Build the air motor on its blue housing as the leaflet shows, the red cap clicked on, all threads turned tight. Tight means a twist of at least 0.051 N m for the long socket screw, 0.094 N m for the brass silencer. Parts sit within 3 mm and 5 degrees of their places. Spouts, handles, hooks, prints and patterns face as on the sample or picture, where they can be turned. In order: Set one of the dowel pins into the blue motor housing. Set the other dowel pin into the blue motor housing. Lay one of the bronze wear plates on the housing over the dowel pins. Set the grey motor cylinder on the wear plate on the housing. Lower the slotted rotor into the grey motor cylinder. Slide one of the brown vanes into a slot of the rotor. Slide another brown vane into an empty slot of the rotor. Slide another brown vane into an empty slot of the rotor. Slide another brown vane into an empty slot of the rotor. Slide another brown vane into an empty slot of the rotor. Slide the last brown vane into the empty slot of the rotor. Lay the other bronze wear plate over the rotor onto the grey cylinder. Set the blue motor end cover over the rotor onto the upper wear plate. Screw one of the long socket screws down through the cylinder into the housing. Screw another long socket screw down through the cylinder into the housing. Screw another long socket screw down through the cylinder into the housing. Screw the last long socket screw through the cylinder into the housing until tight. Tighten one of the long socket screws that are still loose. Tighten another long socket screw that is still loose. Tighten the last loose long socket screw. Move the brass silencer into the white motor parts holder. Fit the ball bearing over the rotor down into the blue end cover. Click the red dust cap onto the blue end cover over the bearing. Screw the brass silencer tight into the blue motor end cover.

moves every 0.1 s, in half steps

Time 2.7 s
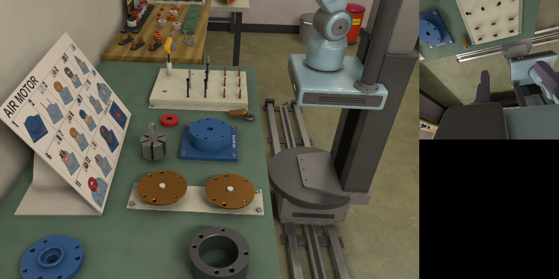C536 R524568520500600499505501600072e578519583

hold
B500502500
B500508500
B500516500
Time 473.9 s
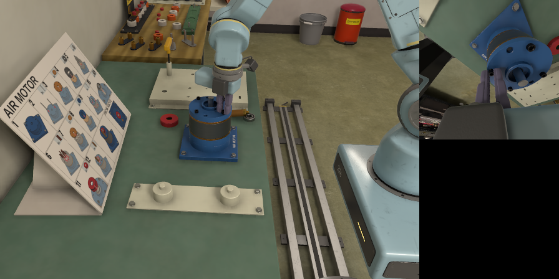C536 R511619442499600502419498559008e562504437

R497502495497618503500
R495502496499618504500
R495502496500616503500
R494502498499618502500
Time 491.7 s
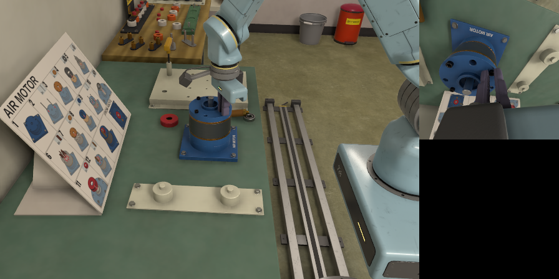C536 R510620443500600500532500405008e547505408

R504500498500616500500
R504500498500616500500
R503500497500614500500e483514462
R503500497500600500500
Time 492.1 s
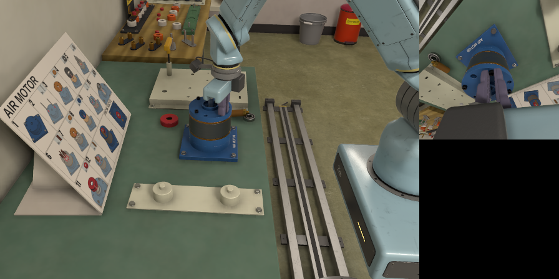C536 R511620443500600500448500415008e542509398

R501498496502576501500
R500498497502548501510
R500498497499520502506
hold
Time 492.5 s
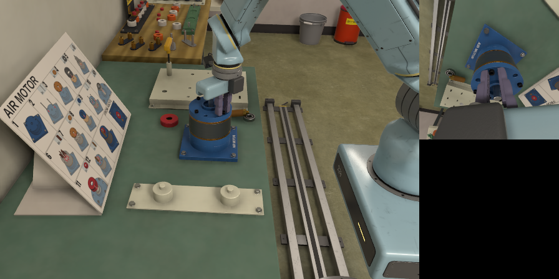C536 R511620443499600500424499435014e540511394

hold
hold
hold
R500502500500476500500
R500502503500448500500
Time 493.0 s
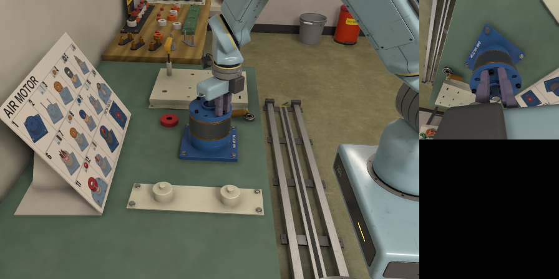C536 R511620443499600500433500426014e541510394

R499502504498418499500
R497502503498396499500
R495500503500390500500
R493498502500388500500
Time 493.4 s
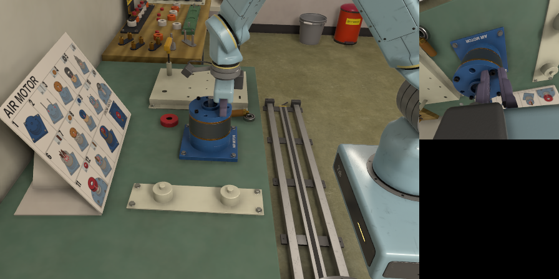C536 R510620444499600500504500400014e544507403

R493500499500390500500
R494500498500390500500
R495500496500390500500
R495500496500390500500
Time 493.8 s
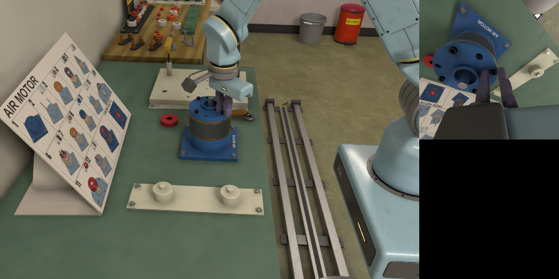C536 R509620443499600500578500438014e548505411

R497500495500390500500e518494540
R498500493500390500500
R501500493500390500500
R501500493500390500500
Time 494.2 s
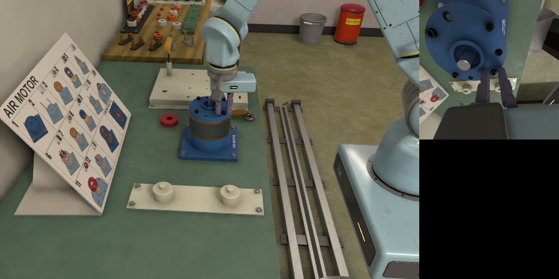C536 R509620442499600500598501518014e552503419

R502500494500390500500
R502500494500390500500
R505500494500388500500
R507500495500390500500
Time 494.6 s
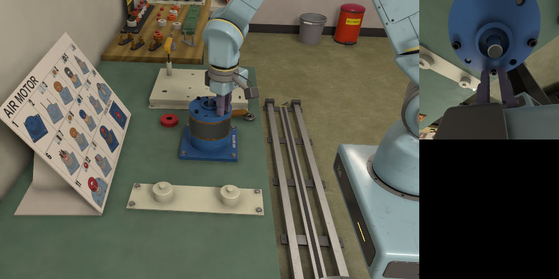C536 R510620441499600499551501586014e556503426

R505500497500390500500
R506500500500390500500
R507500501500390500500e518504540
R509500502500388500500
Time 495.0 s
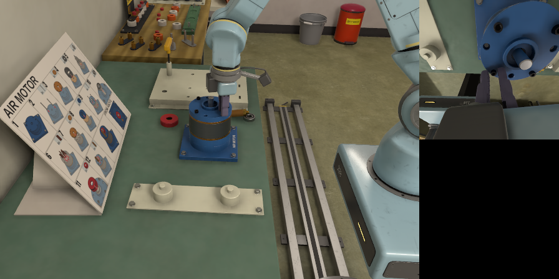C536 R511620441500600500469500595014e560504434

R507502504500390500500
R505502504500388500500
R503500505500388500500
R503498505500390500500
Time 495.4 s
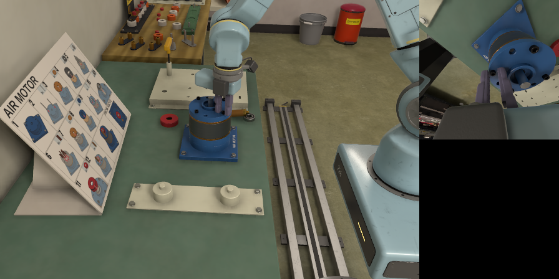C536 R512620442500600500408500539014e564505442

R502500507499388502500
R502502507500390500500
R499500507500394500500
R498500506500394500500e516522543
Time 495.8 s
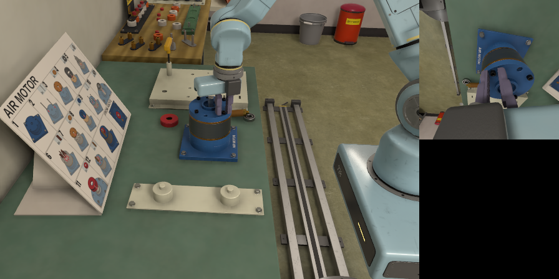C536 R512620443499600500409500458014e567508450

R496500507500392500500
R496500505498396499500e513526543
R493500499498410499500e512530545
R494502498500432500485
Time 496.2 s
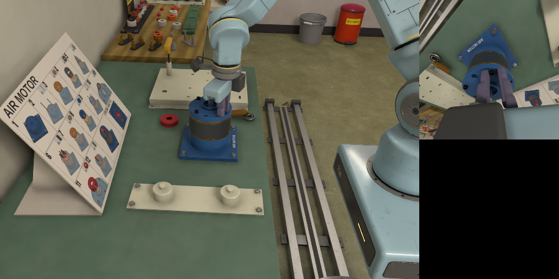C536 R511620444500600500460499408014e570514459

R497500497500462500500
hold
hold
hold
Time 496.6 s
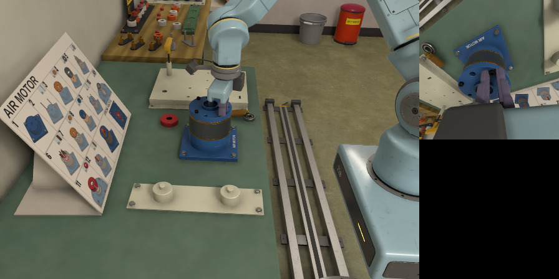C536 R511620443500600500471500404009e570515461

hold
hold
hold
hold
hold
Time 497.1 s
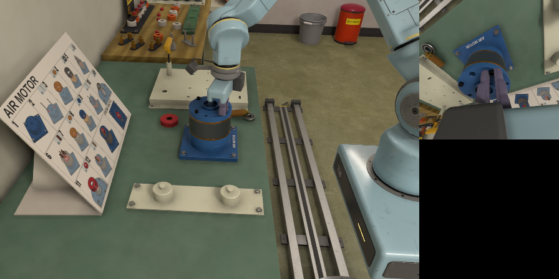C536 R511620443500600500470500404008e570515461

R500500497500524500500
R501500498500550500500
R503500497500576500500e489478467
R503500497500598500500
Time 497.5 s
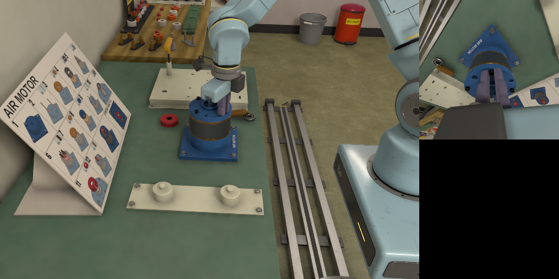C536 R511620443500600500439500421008e569512457

R501500496500604500500
R501500496500606500500
R500500494502610501500
R500500494502610501500
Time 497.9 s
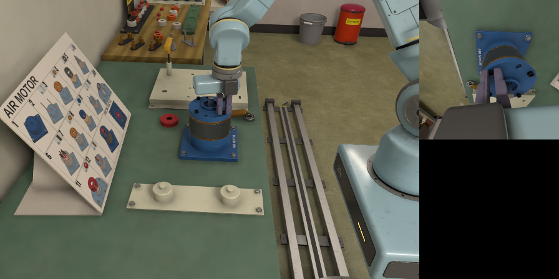C536 R512620442500600500401500489008e566508449

R498500493500612500500
R497500495500610500500
R497500495500612500500
R495500496500612500500
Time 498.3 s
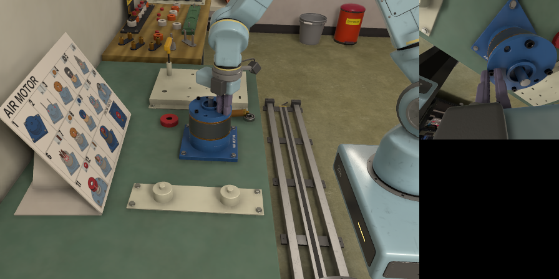C536 R511620442499600499427500568008e563505440

R495500496500612500500
R494500498500610500500
R494500498500612500500
R496500499500612500500
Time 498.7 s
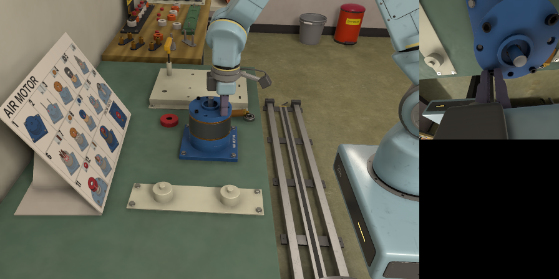C536 R510620441499600500504501600008e559503432

R494500500500612500500
R494500500498610499500
R496500502498610499500
R496500502500612500500
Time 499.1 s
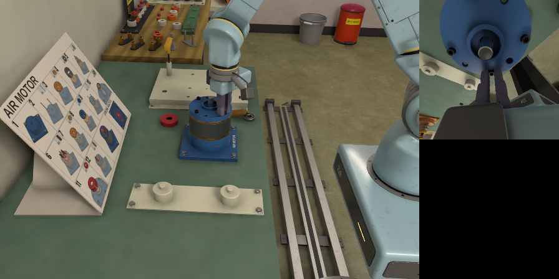C536 R510620442499600499578501563008e555503424

R497500503500612500500
R497500503500610500500e485502471
R500500503498610499500
R500500503498614499500
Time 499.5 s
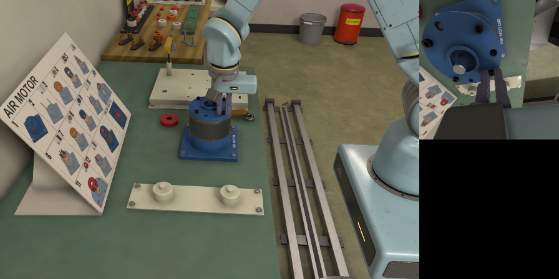C536 R509620442499600500599501483009e552504417

R500500503500612500500
R502500504500612500500
R503500503500612500500
R503500503500612500500
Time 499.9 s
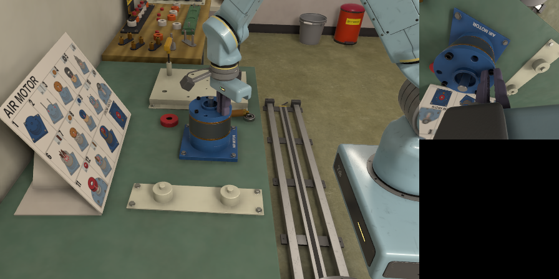C536 R510620443500600500552500414008e548505409

R504502501500612500500
R506502500500614500500e483512464
R507502498500612500500
R505502497500608500500
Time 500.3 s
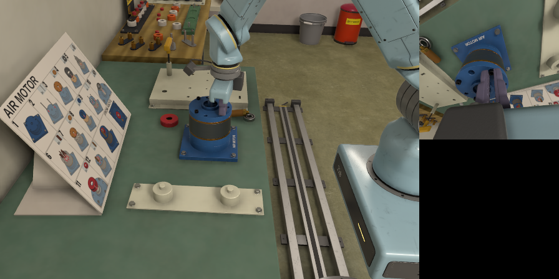C536 R510620443499600500470500405007e544508400

R503502497500592500500
R503502497500568500510
R503502497500542500507
R500502497
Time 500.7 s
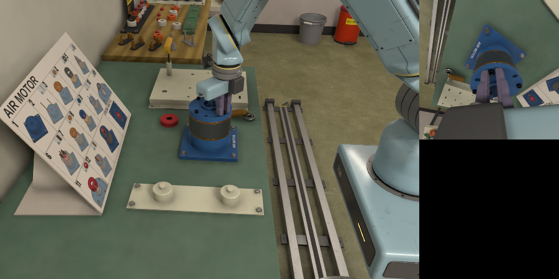C536 R511620443499600500425500434015e540511394

hold
hold
hold
R500500500498474499500
R500500503498446499500
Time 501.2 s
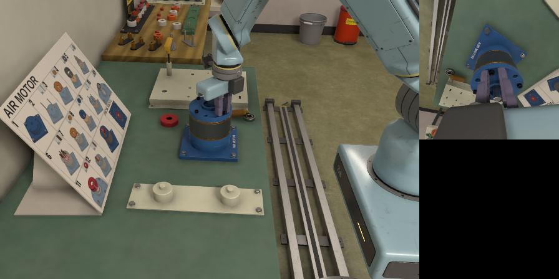C536 R511620443500600500429500430015e541511394

R499496504499418502500
R496490505499396502500
R495484503500390500500
R492480501500388500500e533476542
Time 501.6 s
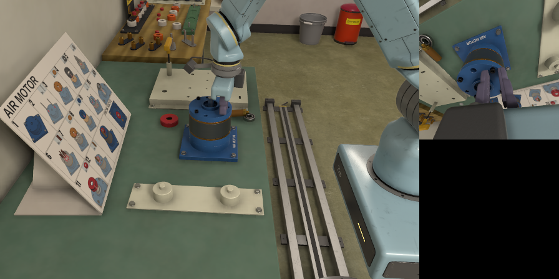C536 R511618444499600500492500400015e546506402

R491478498500386500500e534476540
R493478499500386500500
R491482498500388500500
R492484501500388500500
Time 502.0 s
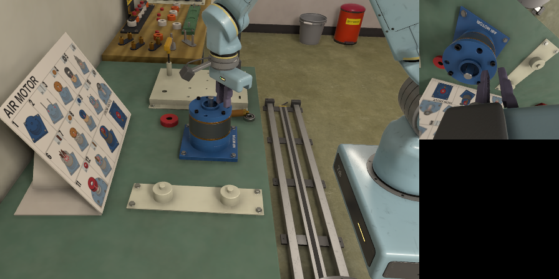C536 R509613444499600500571500430015e553502410

R489488504500388500500
R486492507500388500500
R482496511500388500500
R480500514500388500500
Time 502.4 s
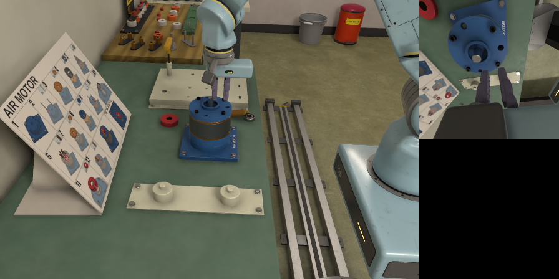C536 R506611445499600499600501509015e556501418

R480502517500388500500
R480500520500390500500
R482500521500390500500
R482500524502388501500
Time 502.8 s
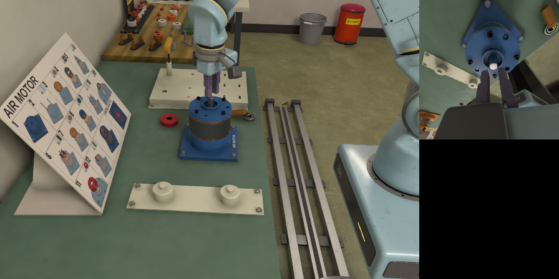C536 R501611449500600499558501581015e556504427

R482500524502388501500
R483500525500386500500
R485500524500390500500e511516552
R489500522500392500500
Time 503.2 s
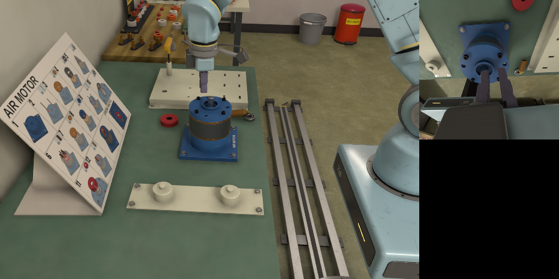C536 R498611455500600500478500598015e557507438

R491504519500390500500
R494510516500390500500
R497514513500388500500
R501516511499388502500
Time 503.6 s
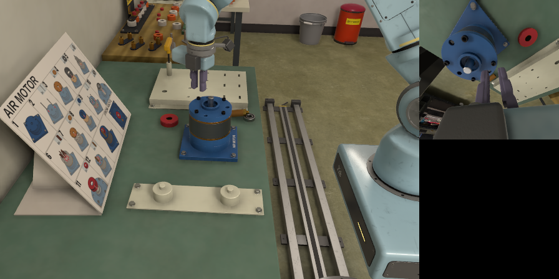C536 R496613458500600500412500548015e559511447

R501520508499388502500
R501522508500388500500
R498522506500388500500
R498518506500388500500
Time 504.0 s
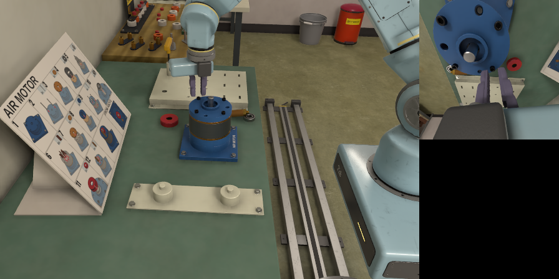C536 R496617460500600500406499465015e561516456

R498514506500388500500e510528540
R495510503500394500500e518540555
R494506500500410500500e520546557
R494502500500432500485
